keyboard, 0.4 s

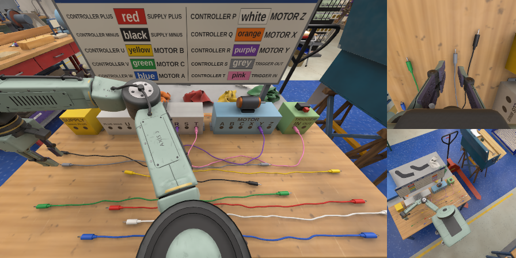R -494 396 241, -1 100 0, 2 0 100, 28. Base. Head 0 46. Camera 476, 0 72 69, 100 0 0

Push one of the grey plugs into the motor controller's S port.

> f21 w6 x4
